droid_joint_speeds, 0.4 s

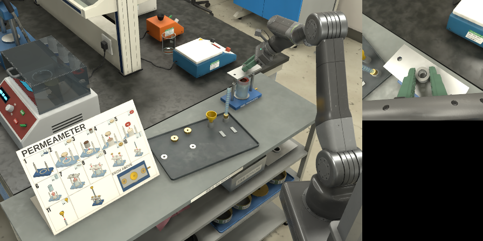R joints -8 46 62 44 62 95, 688 180 176, 17 65 -74, 97 -25 0, 23. Torso joints 478. Base. Camera -779 572 1140, 76 -6 -65, -7 -100 1

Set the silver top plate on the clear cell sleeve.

[0.02, 0.03, 0.00, 0.07, 0.00, -0.11, 1.00, 0.001, 0.000, 0.000, 0.000]
